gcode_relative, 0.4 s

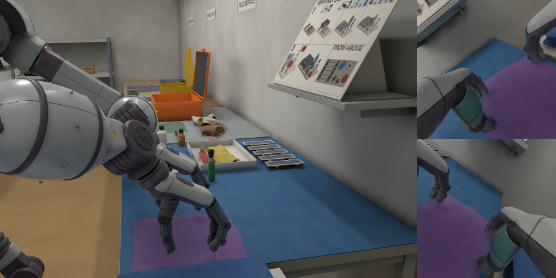R 591 -393 47, 1 1 -100, 100 4 1, 68, tips 21 14 153, 30 102 155, 6 102 154. L 587 -195 47, 1 0 -100, -100 -3 -1, 68, tips 21 -14 154, 30 -102 155, 5 -102 154. Base. Camera 512 -1118 455, 16 96 -25, 99 -17 -2

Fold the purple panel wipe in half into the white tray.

T1 G91 G1 X0.3 Y-0.7 Z-5.0 A0.0 B0.0 C0.0 S68.1
T2 G91 G1 X1.8 Y-1.1 Z-5.9 A0.0 B0.0 C0.0 S68.1
